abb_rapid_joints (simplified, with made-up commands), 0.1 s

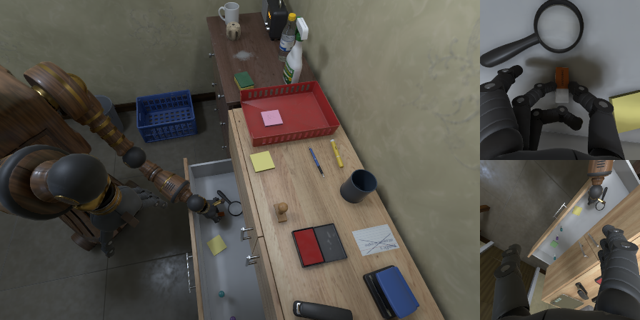R joints 115 -22 3 10 -115 -65, 653 31 708, 0 0 -100, 0 100 0, 126, tips 0 -75 145, 23 74 147, 0 74 147, -23 74 147. L joints 24 2 55 -17 -66 145, 631 319 32, 24 29 -93, 77 -64 0, 17, tips 0 22 147, 23 -66 146, 0 -12 145, -23 22 97. Torso joints 452. Camera 940 26 1271, -27 44 -86, 83 55 2
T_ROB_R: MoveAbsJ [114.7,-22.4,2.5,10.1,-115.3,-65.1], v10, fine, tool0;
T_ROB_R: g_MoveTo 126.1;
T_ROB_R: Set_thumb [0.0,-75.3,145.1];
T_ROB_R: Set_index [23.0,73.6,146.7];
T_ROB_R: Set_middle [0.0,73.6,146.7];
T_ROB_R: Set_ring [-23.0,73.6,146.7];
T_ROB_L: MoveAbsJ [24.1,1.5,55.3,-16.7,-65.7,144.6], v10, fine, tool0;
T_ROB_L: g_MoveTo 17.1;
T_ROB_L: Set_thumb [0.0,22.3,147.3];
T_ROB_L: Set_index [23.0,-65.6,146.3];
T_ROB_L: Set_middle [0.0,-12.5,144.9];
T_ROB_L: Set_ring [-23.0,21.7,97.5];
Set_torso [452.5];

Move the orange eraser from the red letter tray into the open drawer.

T_ROB_R: MoveAbsJ [114.6,-22.4,2.8,10.1,-115.4,-65.1], v20, fine, tool0;
T_ROB_L: MoveAbsJ [24.3,1.5,54.0,-16.9,-64.7,144.9], v60, fine, tool0;
T_ROB_L: g_MoveTo 2.3;
T_ROB_L: Set_thumb [0.0,15.3,145.5];
T_ROB_L: Set_index [23.0,-65.3,146.0];
T_ROB_L: Set_middle [0.0,-1.1,140.3];
T_ROB_L: Set_ring [-23.0,21.6,98.3];
